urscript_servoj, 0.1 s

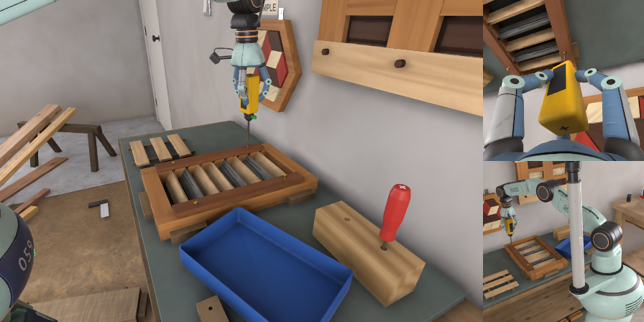R joints -20 54 47 -4 72 -23, 635 229 994, 4 -2 -100, 72 70 1, 41, tips 0 -26 146, 22 15 144, -28 17 146. Torso joints 303. Base. Camera 268 -468 1207, 39 79 -47, 90 -44 0
servoj([-0.3570, 0.9482, 0.8197, -0.0721, 1.2530, -0.3973])
rq_move(182)
set_thumb([0.000, -0.026, 0.146])
set_index([0.022, 0.015, 0.144])
set_middle([-0.028, 0.017, 0.146])
set_torso([0.303])
set_base([0.000, 0.000, 0.0000])

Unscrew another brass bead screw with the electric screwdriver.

servoj([-0.3560, 0.9618, 0.8132, -0.0706, 1.2519, -0.3997])
rq_move(208)
set_thumb([0.000, 0.001, 0.133])
set_index([-0.007, -0.004, 0.126])
set_middle([0.007, -0.005, 0.124])
